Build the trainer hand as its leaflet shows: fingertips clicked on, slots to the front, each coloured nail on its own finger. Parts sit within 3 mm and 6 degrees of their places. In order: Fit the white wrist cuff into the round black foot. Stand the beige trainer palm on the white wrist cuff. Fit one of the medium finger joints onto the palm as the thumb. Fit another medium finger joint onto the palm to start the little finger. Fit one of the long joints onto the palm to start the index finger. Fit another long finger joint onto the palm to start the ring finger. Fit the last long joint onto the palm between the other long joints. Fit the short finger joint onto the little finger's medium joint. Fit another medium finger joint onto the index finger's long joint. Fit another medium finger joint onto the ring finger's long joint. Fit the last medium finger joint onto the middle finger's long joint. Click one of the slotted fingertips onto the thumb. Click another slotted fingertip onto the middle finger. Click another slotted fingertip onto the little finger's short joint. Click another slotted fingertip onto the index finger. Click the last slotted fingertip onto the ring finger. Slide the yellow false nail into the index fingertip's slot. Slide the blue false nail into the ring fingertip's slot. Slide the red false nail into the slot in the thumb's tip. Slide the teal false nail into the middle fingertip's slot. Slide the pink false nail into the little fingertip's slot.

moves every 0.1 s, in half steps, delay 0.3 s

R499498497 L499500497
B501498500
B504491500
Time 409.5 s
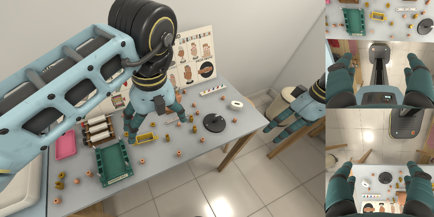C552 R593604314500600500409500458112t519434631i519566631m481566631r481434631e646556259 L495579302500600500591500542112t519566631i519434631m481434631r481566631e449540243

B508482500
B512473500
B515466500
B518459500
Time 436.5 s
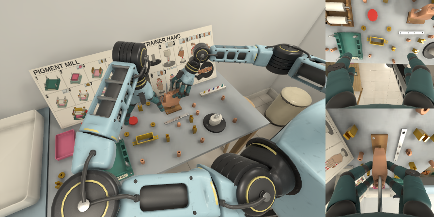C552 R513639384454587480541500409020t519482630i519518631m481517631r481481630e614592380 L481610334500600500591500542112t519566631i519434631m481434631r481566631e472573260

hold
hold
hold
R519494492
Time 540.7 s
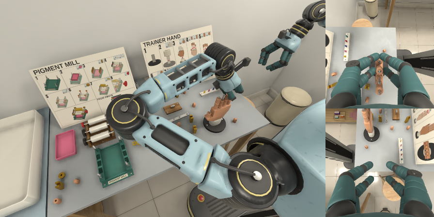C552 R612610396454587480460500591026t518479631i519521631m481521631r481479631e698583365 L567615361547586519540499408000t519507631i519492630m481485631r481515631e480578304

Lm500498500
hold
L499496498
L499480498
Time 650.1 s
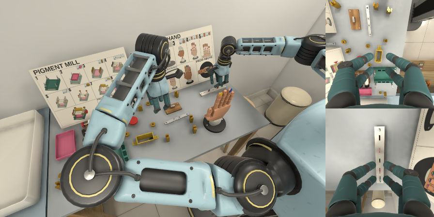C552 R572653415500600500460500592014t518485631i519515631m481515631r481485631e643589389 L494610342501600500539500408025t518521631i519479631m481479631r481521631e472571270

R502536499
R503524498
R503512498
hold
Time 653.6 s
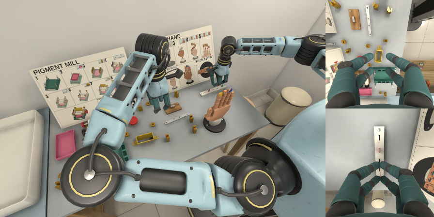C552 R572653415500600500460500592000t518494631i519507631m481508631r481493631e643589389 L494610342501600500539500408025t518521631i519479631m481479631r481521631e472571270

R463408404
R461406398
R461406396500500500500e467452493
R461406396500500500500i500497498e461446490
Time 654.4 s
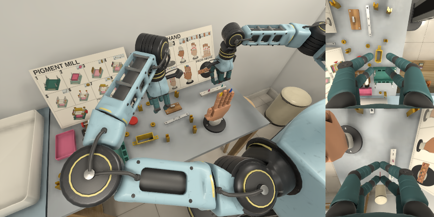C552 R562627391499600503460497592000t518494631i519507631m481508631r481493631e639576388 L494610342501600500539500408025t518521631i519479631m481479631r481521631e472571270

R461406396
R459412392501500502500
R458424391
R459462392501500502500
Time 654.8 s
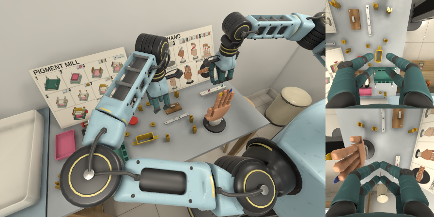C552 R555611375499600504460496592000t518494631i519507630m481508631r481493631e630568385 L494610342501600500539500408025t518521631i519479631m481479631r481521631e472571270

R465504403
R478552433
R490584465500500500500
R499600486
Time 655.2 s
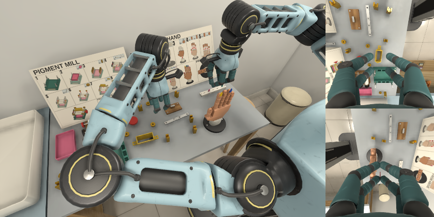C552 R548599357498600505460495592000t518494631i519507630m481508631r481493631e620561378 L494610342501600500539500408025t518521631i519479631m481479631r481521631e472571270

R503600495
R503582498
R504560499
R504534499t500502499
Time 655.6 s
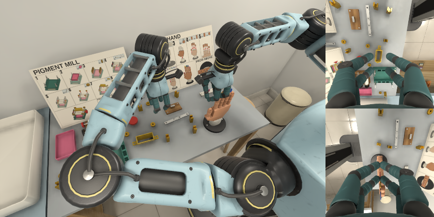C552 R544610349499600505461495592000t518494631i519507630m481508631r481493631e615564377 L494610342501600500539500408025t518521631i519479631m481479631r481521631e472571270

hold
hold
hold
hold
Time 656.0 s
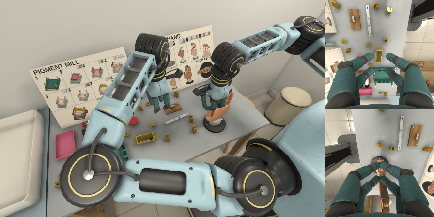C552 R544621349499600505460495592000t518494631i519507630m481508631r481493631e615569379 L494610342501600500539500408025t518521631i519479631m481479631r481521631e472571270

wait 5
R503508500
R502516499500500503500
R501520502
R501520502
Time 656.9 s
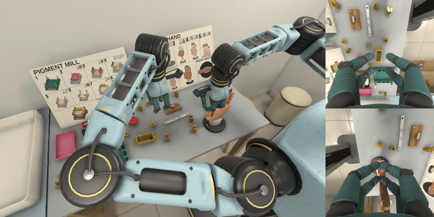C552 R545622349498600505460495592000t518494631i519507630m481508631r481493631e615570379 L494610342501600500539500408025t518521631i519479631m481479631r481521631e472571270

R501516502497500500500
R503514500
R502512499496500498500
R502510499
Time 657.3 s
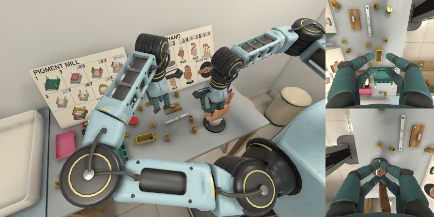C552 R544625350497600505461495592000t518494631i519507630m481508631r481493631e615571380 L494610342501600500539500408025t518521631i519479631m481479631r481521631e472571270

hold
hold
hold
hold
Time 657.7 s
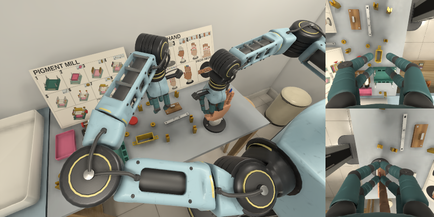C552 R544627350499600503460497592000t518494631i519507630m481508631r481493631e615572380 L494610342501600500539500408025t518521631i519479631m481479631r481521631e472571270

Rt500500499i500498499m500496498r500504498
Rt500495500i500503500m500501499r500499499
Rt500490501i500509501m500505500r500493500
Rt500490501i500510501m500507500r500492500
hold
Rt500498500i500503500
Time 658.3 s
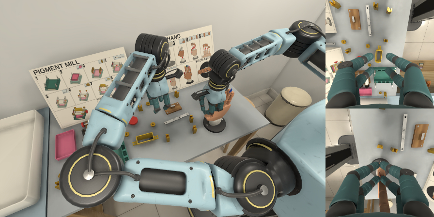C552 R544627350499600503461497592001t518491630i519508630m481509631r481493631e615573380 L494610342501600500539500408025t518521631i519479631m481479631r481521631e472571270

R502500503
R501500507
R499490508t500501500i500499500
R499470506
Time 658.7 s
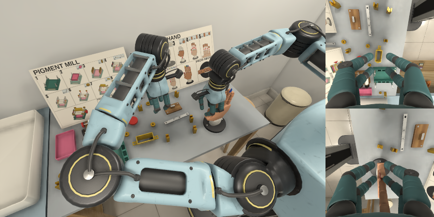C552 R544627350499600503461497592017t518483631i519517631m481515631r481486631e615573380 L494610342501600500539500408025t518521631i519479631m481479631r481521631e472571270

R501440502
R503408500t500501500i500499500
R505384503
R509370511
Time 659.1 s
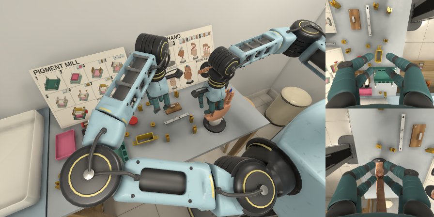C552 R544625351499600502461497592016t518484631i519516631m481515631r481485631e615572380 L494610342501600500539500408025t518521631i519479631m481479631r481521631e472571270

R522392534
R540436568499498498500
R555486596e566502529
R561528610
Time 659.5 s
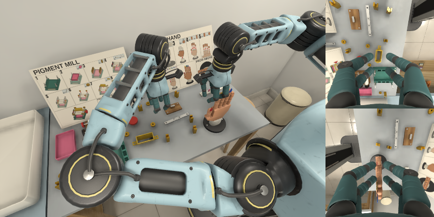C552 R544607352498600503461497592014t518485631i519515631m481515631r481485631e616565378 L494610342501600500539500408025t518521631i519479631m481479631r481521631e472571270

R561558610
R559576604
R557584602499500498500
R556586601
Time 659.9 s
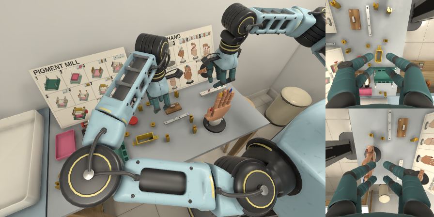C552 R552605367499600502460498592014t518485631i519515631m481515631r481485631e625564382 L495610342501600500539500408025t518521631i519479631m481479631r481521631e472571270

R556588601
R558588600
R558588600
R556588601
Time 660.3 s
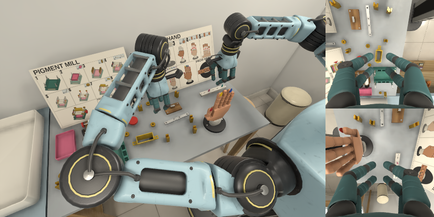C552 R560618384499600500460499592014t518485631i519515631m481515631r481485631e636572387 L494610342501600500539500408025t518521631i519479631m481479631r481521631e472571270

R556588601
R555588599500500500500
R552586592
R545582579
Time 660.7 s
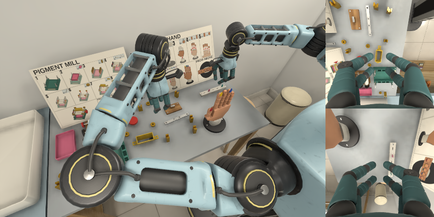C552 R569633400499600500460500592014t518485631i519515631m481515631r481485631e645579388 L494610342501600500539500408025t518521631i519479631m481479631r481521631e472571270

R533572558502500499500
R522558534
R511540517
hold
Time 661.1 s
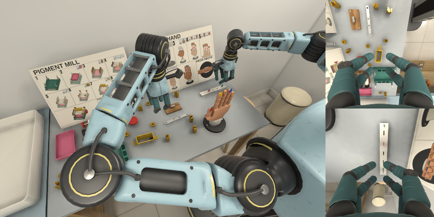C552 R576645414499600499460500592014t518485631i519515631m481515631r481485631e649586389 L495610342501600500539500408025t518521631i519479631m481479631r481521631e472571270

R503508500
hold
hold
hold
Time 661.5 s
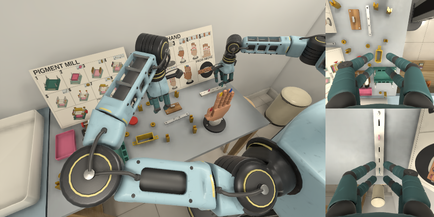C552 R579653419500600500460500592014t518485631i519515631m481515631r481485631e649589389 L495610342501600500539500408025t518521631i519479631m481479631r481521631e472571270

R500514497
R499526496
R500536497
R500534497
hold
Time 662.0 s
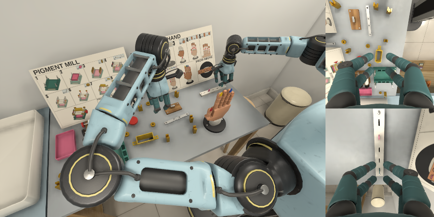C552 R579654418500600500460500592014t518485631i519515631m481515631r481485631e649589388 L495610342501600500539500408025t518521631i519479631m481479631r481521631e472571270

R502512496
hold
Rt500505500i500495500m500496500r500505500
hold
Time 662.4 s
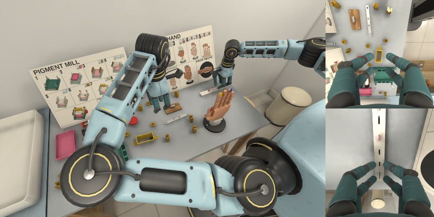C552 R578659418500600500460500592014t518485631i519515631m481515631r481485631e648592388 L494610342501600500539500408025t518521631i519479631m481479631r481521631e472571270

Rt500505500i500495500m500496500r500505500
Rt500505500i500495500m500496500r500505500
Rt500505500i500495500m500496500r500505500
Rt500505500i500495500m500496500r500505500
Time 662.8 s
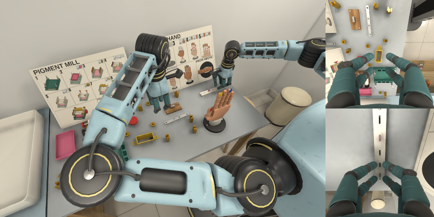C552 R578660418500600500460500592010t518487631i519513631m481514631r481487631e648592388 L495610342501600500539500408025t518521631i519479631m481479631r481521631e472571270

Ri500496500m500496500r500504500
Rt500502499i500497499m500498499r500503499
Rt500503498i500494497m500496498r500505497
hold
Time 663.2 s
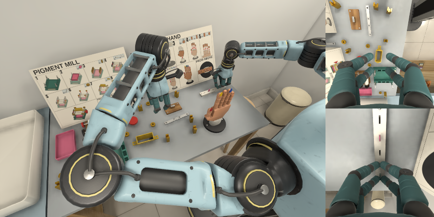C552 R578660418500600500460500592000t518493632i519508631m481509631r481493631e648592388 L495610342501600500539500408025t518521631i519479631m481479631r481521631e472571270

hold
Rr500504498
hold
R502494499
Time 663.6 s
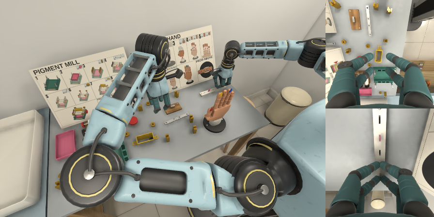C552 R578660418500600500460500592000t518494631i519506631m481509631r481494631e648592388 L495610342501600500539500408025t518521631i519479631m481479631r481521631e472571270

R502486499
R502478499
R502472499i500496498
R502472499
R503472500
R503478500i500496498
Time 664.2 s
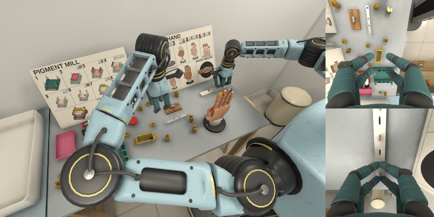C552 R578659418500600500460500592000t518494631i519506631m481509631r481494631e649591388 L495610342501600500539500408025t518521631i519479631m481479631r481521631e472571270

Rt500502499
hold
hold
hold
